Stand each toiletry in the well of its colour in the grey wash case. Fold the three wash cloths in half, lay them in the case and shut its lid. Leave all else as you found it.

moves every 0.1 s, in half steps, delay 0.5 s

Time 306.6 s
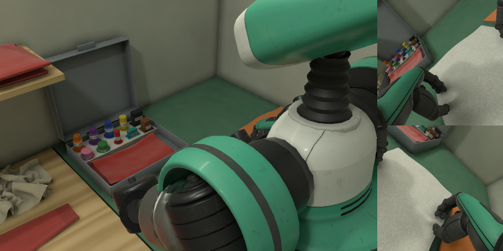C534 R560694498500600500427500569007t516539621i523560624m506560623r490540564l479539558e643598455 L520693465499600503560503420027t514480625i524441627m507436625r490459566l479461559e475638382

Rt502520491i497483494m499489496l500500498 Lt502476490i496516494m500507497r500500497l500500498
Ri497482493m499489495r499501498l500501498 Lt502474489i495516494m499509497l500500498
Rt502521490 Lt502473488i493517494m498510496r499499497l500500498
Rt502522490i497481493m499489495l500501499 Ll500499498
Rr500501499l500501499 L496510498497500501500t503471487i495519491m497510495
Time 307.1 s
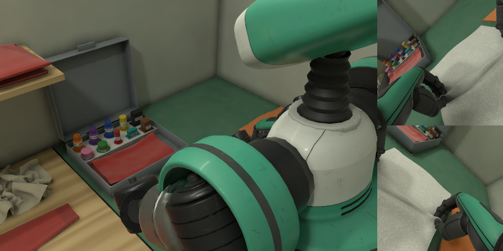C534 R560694498500600500427500569000t517543620i523558625m506556622r491540560l479540554e643598455 L520694465499600503560503420000t517464622i524448624m506451621r491460561l479461555e476639382

R504508497t502523489m500488494 Lt502470487i494519491m497511495r500499499l500499499
Rt502524488i495481492r500502499 Lt502469486r500499499l500499499
Rm500489494 Lm497511494
Rt501525488 Lt503468485m498512493r500499499l500499499
Ri491485493m500488494
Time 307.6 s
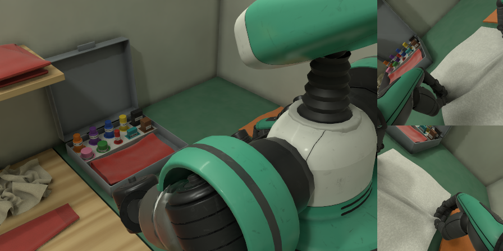C534 R560694498500600501427499569000t517542621i524556626m505554623r490541557l478541552e643598455 L520693465499600503560503420000t517464623i524451625m507453622r490459557l479460552e475638382

Rm502490495 L499512497
hold
hold
Ri491484493m501489494
hold
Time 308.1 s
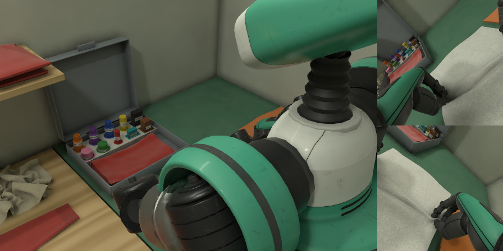C534 R561694498500600500427500569000t517542621i529553625m503551622r490543556l478542551e643598455 L520693465499600503560503420000t517464623i524451625m506454623r490458556l478458551e475638383

R502504501t502525488i492483493 L499510497
R503502504i494481492 L499506497
R501498503t502525487m499488494 L498500499
R501492503501500498500i494480491 L498496499
R503486504i499477490 L500490500
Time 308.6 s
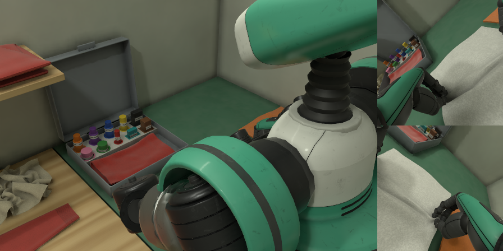C534 R560694497500600500427500569000t517543621i527554626m506551623r490543556l478542551e643598455 L520693465499600503560503420000t517464623i524451625m505454623r490457556l478458551e476638383

R502484501 L500484500
R500484500m503490494 L500484500
R498486499i494479491 L500488500
R500490500t501526487 L500492500e496492505
R500496500
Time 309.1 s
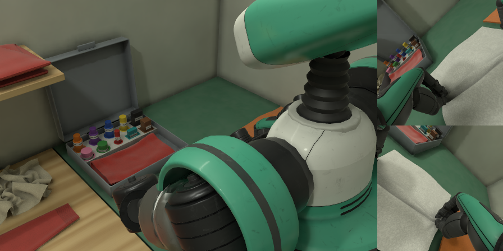C534 R560693497501600500427500568000t515544622i520557627m502550623r490543556l478542551e644598454 L520692465499600502560502420000t517464623i524451625m505455623r490457556l478458551e475638383

L500498500
Ri495478490m501490494
Rt502526486
hold
Rt501527486i494477490
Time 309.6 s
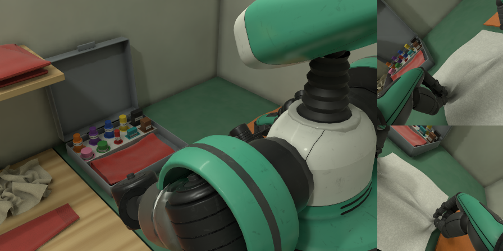C534 R560690497501600500427500568000t518544622i524556627m503548622r490543556l478542551e645598452 L521689465499600502560502420000t517464623i524451625m505455623r490457556l478458551e475637383

hold
hold
Rm497488493
hold
hold
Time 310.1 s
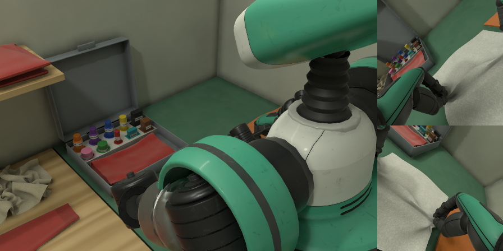C534 R560690497501600500427500569000t520544622i525556627m508549623r490543556l478542551e646598452 L521689465499600502560502420000t517464623i524451625m505455623r490457556l478458551e475637384

hold
R500496500 L500496500
R500490500t500528485 L500492500
R500482500 L501484498
R498476499 L501476498
R498470499 L500468500
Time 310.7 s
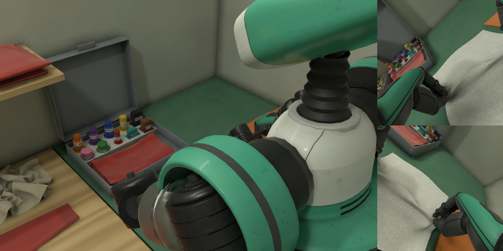C534 R560690497501600500427500568000t520543623i526556627m505547623r490543556l478542551e645598452 L521689465499600502560502420000t517464623i524451625m505455623r490457556l478458551e475637384

R500466500 L500466500498500499500
R498464499 L500464500
R498464499 L498464499
R497464501 L497464501
R496464500 L497464501e492484507
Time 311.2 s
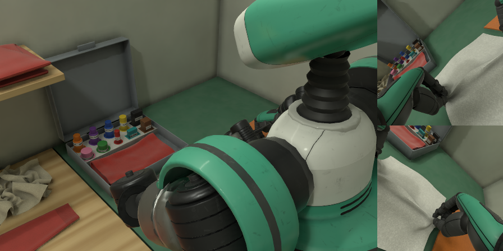C534 R560686497501600500427500568000t520543623i526556627m505547623r490543556l478542551e647598451 L521685465499600502560503420000t517463623i524451625m505455623r490457556l478458551e474636384

R496464500e505492494 L497464501e494482508
R496464500 L498464499498500499500
R496464498499500502500 L496464500499498497500
R496464500 L496464500
R493464501497502501500 L494464499
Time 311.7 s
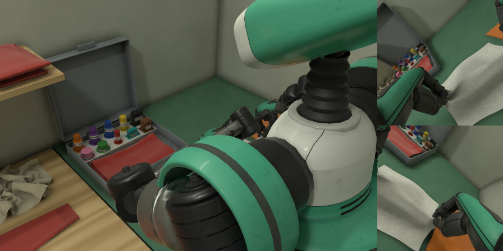C534 R560677497501600500427500568000t520543623i526556627m505547623r490543556l478542551e649598448 L520676465499600502560502420000t517463623i524451625m505455623r490457556l478458551e473634385

R493464501 L494464499
R491464500 L493464501
R494464499 L493466501499500497500
R494468499 L494468499499498497500
R494472499499502502500 L494472499
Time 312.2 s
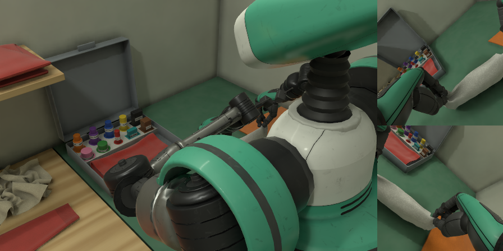C534 R559668497500600500427500569000t520543623i526556627m505547623r490543556l478542551e651597446 L520667465501600501561501420000t517463623i524451625m505455623r490457556l478458551e472630387

R496480500 L496480500
R497488501 L497488501
L498494499
hold
hold
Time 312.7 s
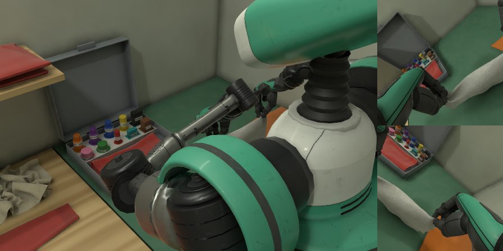C534 R557659497500600499428500569000t520543623i526556627m505547623r490543556l478542551e651596446 L518658465502600501561500421000t517463623i524451625m505455623r490457556l478458551e470627387

hold
hold
hold
hold
hold
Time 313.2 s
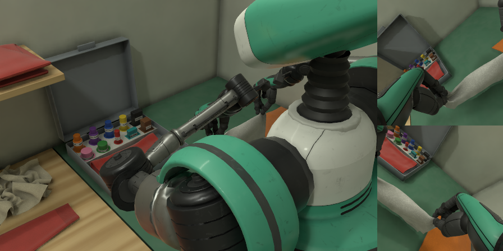C534 R556657498499600499428500570000t520543623i526556627m505547623r490543556l478542551e651596446 L517656465502600501561500421000t517463623i524451625m505455623r490457556l478458551e470626388

hold
hold
hold
hold
hold
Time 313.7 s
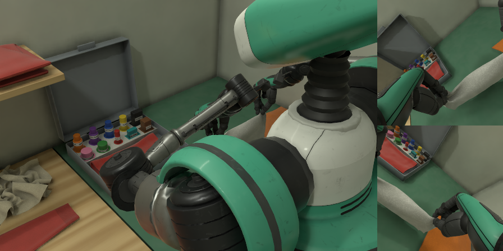C534 R556657498499600499428500570000t520543623i526556627m505547623r490543556l478542551e651596446 L517656465502600501561500421000t517463623i524451625m505455623r490457556l478458551e470626388

hold
hold
hold
hold
hold
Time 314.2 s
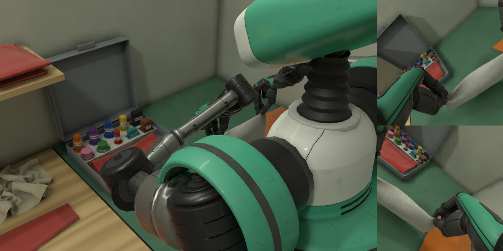C534 R556657498499600499428500570000t520543623i526556627m505547623r490543556l478542551e651596446 L517656465502600501561500421000t517463623i524451625m505455623r490457556l478458551e470626388

hold
R495496497 L496498498e492494498
R489494495 L491496496501500498500
R480490491 L480490491
R471488486 L472486485
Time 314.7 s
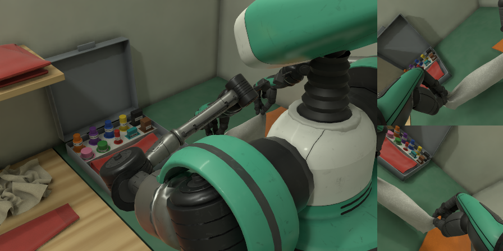C534 R556657498499600499428500570000t520543623i526556627m505547623r490543556l478542551e651596446 L517656465502600501561500421000t517463623i524451625m505455623r490457556l478458551e470626388

R462484482 L463484480
R458482480499502502500 L458484480500498500500
R457482480 L457484480
R457484480 L457484480501498498500
R455486479 L457484480
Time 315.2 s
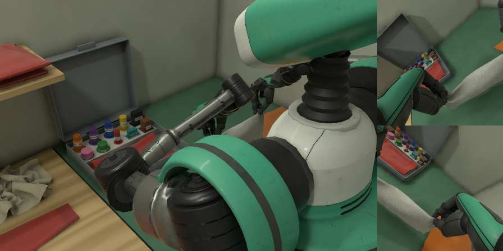C534 R553656496499600499428500570000t520543623i526556627m505547623r490543556l478542551e650596447 L515655464502600501561500421000t517463623i524451625m505455623r490457556l478458551e468626387

R454488481497502501500 L456486481
R454488481 L456488481e468490469
R456490481 L454490481
R453490482 L454490481500498500500
R453492482 L453494482
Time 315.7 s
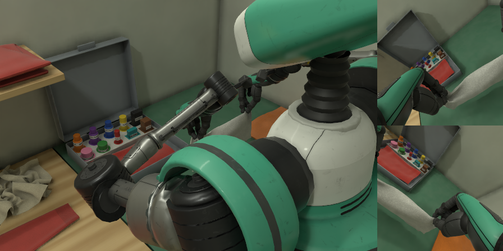C534 R543651491498600499429500570000t520543623i526556627m505547623r490543556l478542551e644595454 L504651459503600502562500422000t517463623i524451625m505455623r490457556l478458551e460626380

R453494482 L453496482
R453496482499502502500e459490527 L453496482501500498500
R453496482e452486526 L453496482
R453496482 L450496483
R452498484 L452496484500498500500
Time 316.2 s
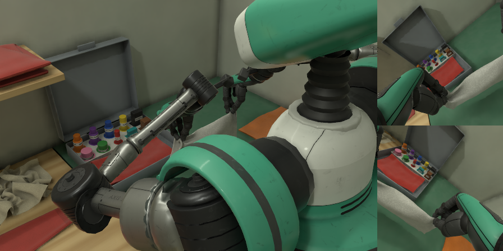C534 R530649487498600498430500571000t520543623i526556627m505547623r490543556l478542551e635594462 L492648454503600502563500422000t517463623i524451625m505455623r490457556l478458551e452624372

R451498486499500502500 L451498486
R450498490 L451498490
R451498492 L450500494e484488468
R450498499 L450500499501500498500
R450498503501502503500 L448498502503498499500
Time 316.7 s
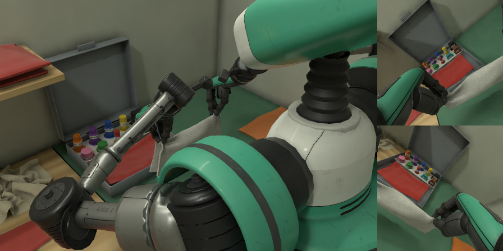C534 R518648482498600497430500572000t520543623i526556627m505547623r490543556l478542551e624591469 L479647450504600503563500422000t517463623i524451625m505455623r490457556l478458551e446624363

R452500508 L452500508
R454498514501500503500 L454500514502500501500
R454500518 L454500518
R455500521501500503500 L455500521503500504500
R456500523 L456500523
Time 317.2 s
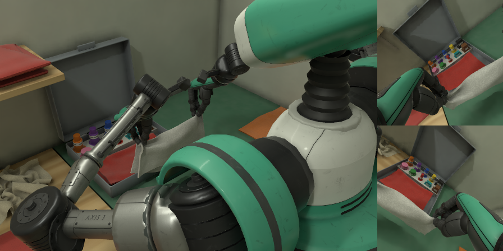C534 R505648481497600497430500572000t520543623i526556627m505547623r490543556l478542551e610590474 L466647448505600503564500423000t517463623i524451625m505455623r490457556l478458551e442622355

R458498524504500502500 L458500524
R463500522504500502500 L461500522502500501500
R467500518 L466498520
R478500514501500503500 L476498513
R485498508 L488498507502500501500
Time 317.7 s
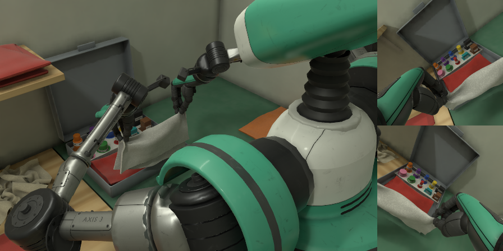C534 R493648485496600497431499572000t520543623i526556627m505547623r490543556l478542551e599590477 L454647453503600505564502423000t517463623i524451625m505455623r490457556l478458551e441621353

L495500502
hold
hold
hold
hold
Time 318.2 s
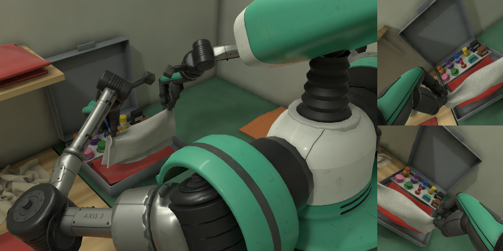C534 R485648491495600499431497572000t520543623i526556627m505547623r490543556l478542551e590590477 L446647458503600505564502423000t517463623i524451625m505455623r490457556l478458551e441620355

hold
hold
hold
hold
hold
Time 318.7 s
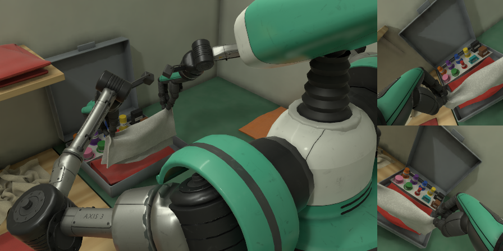C534 R484648491494600499431497572000t520543623i526556627m505547623r490543556l478542551e589590477 L445647458503600506564503423000t517463623i524451625m505455623r490457556l478458551e441620355

hold
R500504500 L503502499
R502508501 L503508499
R504518500 L506518496
R504524500 L507526494
R504532500 L510532493e499508488
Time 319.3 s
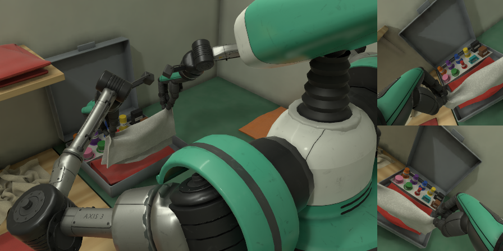C534 R484648491494600499431497572000t520543623i526556627m505547623r490543556l478542551e589590477 L445647458503600506564503423000t517463623i524451625m505455623r490457556l478458551e441620355

R503536499 L510536493501500503500
R503538499502502501500 L508538493
R502538501 L504540495502500501500
R499538502502500501500 L497540501502500501500
R494536508503500504500 L493540506504500502500
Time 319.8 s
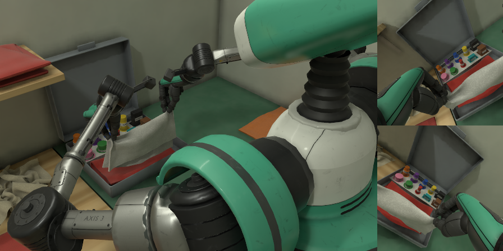C534 R485652491494600499431497572000t520543623i526556627m505547623r490543556l478542551e590592477 L446651458503600506564503423000t517463623i524451625m505455623r490457556l478458551e442622354

R489532515505500504500e489510499 L490534513505500504500
R485530517 L484532519
R483526518503500504500 L481526522503500504500
R482526520505500504500 L479526521505500503500
R481526522505500504500 L479526521505500503500
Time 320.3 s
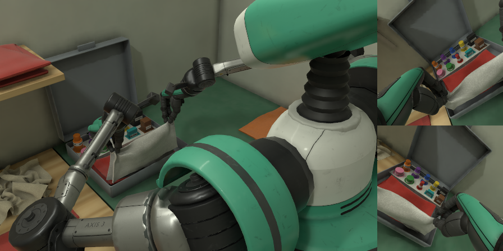C534 R485661491494600500431496572000t520543623i526556627m505547623r490543556l478542551e589596477 L447661457501600507564504423000t517463623i524451625m505455623r490457556l478458551e442625351

R482524520505500504500 L480526524505500504500
R484524521 L480526524505500504500
R484526521503500504500 L481526522505500504500
R483526523505500504500 L479526521505500504500
R482526520505500504500 L480526524505500504500
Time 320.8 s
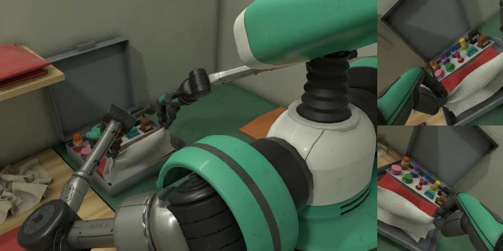C534 R481669496491600503431491572000t520543623i526556627m505547623r490543556l478542551e585599477 L443669462499599510564509423000t517463623i524451625m505455623r490457556l478458551e444628353

R481524522505502504500 L480526524505500504500e508500517
R482526520505502504500 L481524522505500504500
R484524521506500505500 L479524521506500505500
R484524519506500505500 L481526522507500503500
R484522519506500505500 L482524520506500505500
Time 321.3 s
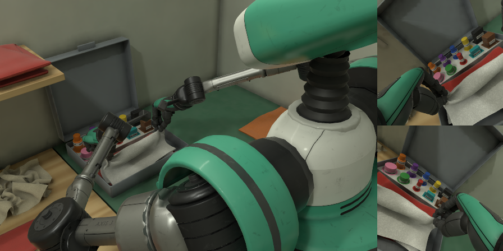C534 R476676501488599506431487571000t520543623i526556627m505547623r490543556l478542551e580604476 L438676468496599514563513424000t517463623i524451625m505455623r490457556l478458551e447630357

R486520516506500507500 L485518517505500504500
R490514511 L490514511505500504500
R493508506 L495508506
R496502503502500501500 L496504503
hold
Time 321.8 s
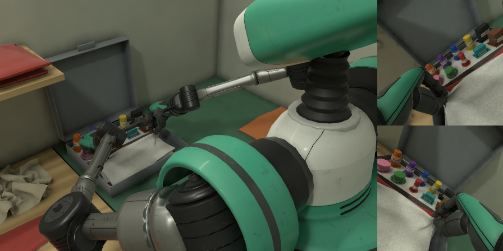C534 R471683507484598510432482571000t520544623i526556627m505547623r490543556l478542551e575609474 L432683474492598518563519424000t517463623i524451625m505455623r490457556l478458551e450631361

hold
R502500501
hold
hold
hold
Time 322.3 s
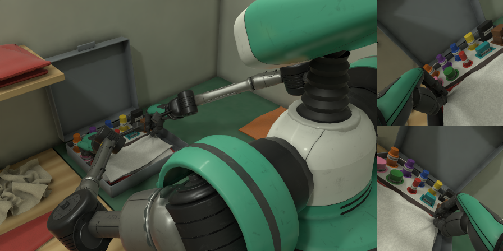C534 R469686510481597513432478570000t520544623i526556627m505547623r490543556l478542551e572612472 L430687477490597521562522425000t517463623i524451625m505455623r490457556l478458551e452632364

R501498498
R502498496498502499500 L500498500502502501500
R504500495497504496500 L499498502504504502500
R506500492495504496500 L498500504504504502500
R508500488495504496500 L496500505505504504500
R510500489495506496500 L497500507505506504500
R510502489495506496500 L497500505505506504500
R507500490495504496500 L497500505504506502500
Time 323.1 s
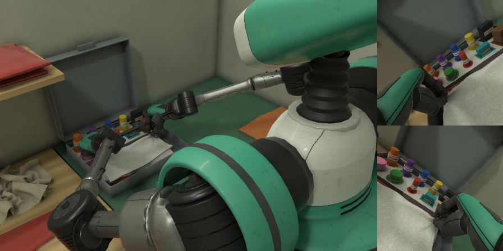C534 R469686510481597513433478571000t520544623i526556627m505547623r490543556l478542551e572612472 L430686477490597521562523425000t517463623i524451625m505455623r490457556l478458551e452632364

R505500494495504496500 L496500503504504502500
R502500496
R501500498
hold
hold
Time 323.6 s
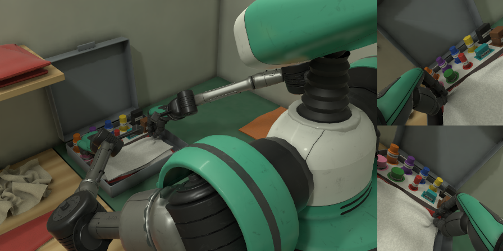C534 R471686507485598510435483574000t520544623i526556627m505547623r490543556l478542551e572611473 L429686479488596525557528423000t517463623i524451625m505455623r490457556l478458551e452633363

hold
R502496496 L504496497
R504490495 L507492494498500499500
R508482493498498499500 L510484489495498496500
R510476489 L514476484494498495500
R514470484496498498500 L518470480492498494500
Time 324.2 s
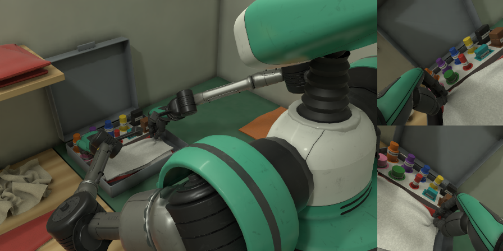C534 R472686506487599508436486576000t520544623i526556627m505547623r490543556l478542551e572610473 L428686479488596527556529422000t517463623i524451625m505455623r490457556l478458551e451633363

R518466484497498496500 L522466477490498493500
R519464483497496496500 L524464476488496492500
R519466483497496496500 L524466476490496493500
R517466482496496498500 L524466476490498493500e486482491
R517466482496498498500 L523466475493498492500
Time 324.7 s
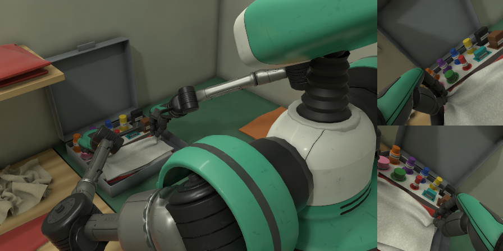C534 R473683504488599507436487575000t520544623i526556627m505547623r490543556l478542551e575608474 L431683477490597524557525422000t517463623i524451625m505455623r490457556l478458551e450632361

R519466483495498496500 L522466477493498492500
R520466481495496496500 L524468476492498494500
R520468481495496496500 L524466476492498494500
R521468483 L526466477492498494500
R518466484497498496500 L523464480492498494500
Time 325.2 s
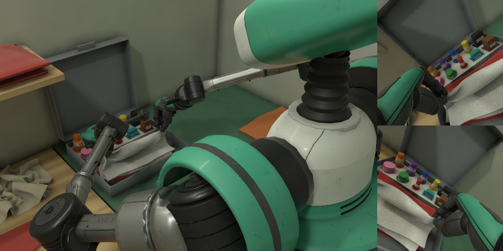C534 R478674499490599504433490574000t520544623i526556627m505547623r490543556l478542551e581603476 L437674470495599515561515422000t517463623i524451625m505455623r490457556l478458551e447629358

R518462486495498496500 L520462481492498494500
R513460486495498496500 L519460483492498494500
R511460490495500496500 L518460484492498494500
R510464493 L514462489494500495500
R509468495496500498500 L511464492495500496500
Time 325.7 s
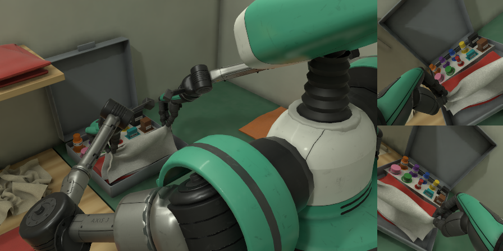C534 R484666495493600501431494573000t520543623i526556627m505547623r490543556l478542551e587599477 L444666464500600509563507422000t517463623i524451625m505455623r490457556l478458551e444626356

R506476496e504484500 L509474495495500496500e495484506
R503486499 L506484496
R500494500
R500498500 L501498498
hold
